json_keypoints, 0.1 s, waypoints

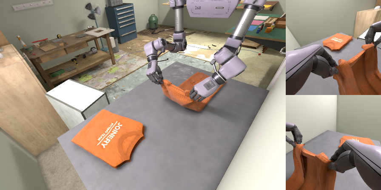R 458 -118 195, -3 58 -82, 100 3 -1, 1, tips 15 37 126, 21 53 126, 5 53 127, -11 48 122, -28 48 109. L 498 90 198, -20 -41 -89, -91 42 1, 1, tips 15 -38 125, 21 -54 127, 5 -54 127, -11 -48 122, -28 -48 110. Base. Camera 1092 229 696, -60 -48 -64, -56 83 -10
{"right": {"points": [460.6, -187.1, 293.3, 447.2, -118.4, 195.3, 467.9, -117.8, 195.1], "thumb": [15.0, 37.1, 125.6], "index": [20.9, 52.8, 126.4], "middle": [5.0, 53.0, 126.6], "ring": [-10.9, 48.4, 121.9], "little": [-28.3, 48.2, 109.5]}, "left": {"points": [521.7, 138.9, 305.2, 488.6, 94.1, 198.4, 507.7, 85.3, 198.2], "thumb": [14.7, -37.8, 125.1], "index": [21.0, -53.8, 126.5], "middle": [5.0, -53.7, 127.1], "ring": [-10.8, -48.0, 121.6], "little": [-28.3, -48.4, 109.5]}, "base": [0.0, 0.0, 0.000]}

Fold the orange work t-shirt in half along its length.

{"right": {"points": [447.5, -181.0, 314.0, 433.4, -115.7, 213.8, 453.4, -115.2, 213.4], "thumb": [23.1, 86.9, 95.0], "index": [18.7, 22.9, 110.7], "middle": [5.0, 37.1, 117.6], "ring": [-10.3, 47.7, 121.6], "little": [-28.3, 48.4, 109.4]}, "left": {"points": [506.6, 139.6, 324.5, 474.4, 96.7, 216.6, 492.6, 88.4, 216.4], "thumb": [22.1, -85.7, 94.8], "index": [18.8, -25.3, 111.2], "middle": [5.0, -35.7, 117.8], "ring": [-10.8, -47.5, 121.2], "little": [-28.3, -48.6, 109.5]}, "base": [0.2, -0.1, 0.000]}
